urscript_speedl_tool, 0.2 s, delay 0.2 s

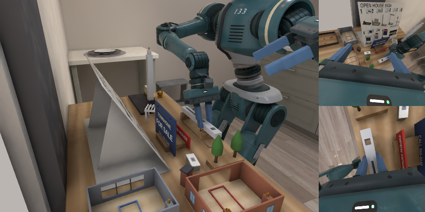R 151 340 630, 13 94 -32, -93 1 -36, 25. L 221 92 443, -82 54 19, 21 -3 98, 110. Base. Camera 394, 0 40 92, 100 1 0

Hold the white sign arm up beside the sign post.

speedl(in_tool([0.010, -0.013, -0.166, 0.00, 0.00, 0.00]), a=5) # right
rq_move(255) # right
speedl(in_tool([0.000, 0.000, 0.000, 0.00, 0.00, 0.00]), a=5) # left
rq_move(0) # left
set_base([0.000, 0.000, 0.00])
